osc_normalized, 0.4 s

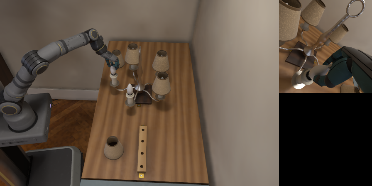R 553 205 232, -1 2 -100, 87 -49 -2, 19, tips 16 17 104, 12 59 105, 6 37 59. Base. Camera 563 -802 1165, 9 65 -76, 99 -13 1

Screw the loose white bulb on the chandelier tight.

[0.000, 0.000, 0.000, 0.000, 0.000, 0.000, 0.73, -0.093, 0.048, 0.000, 0.086, -0.050, 0.000, 0.000, 0.000, 0.000, 0.000, 0.000, 0.000]
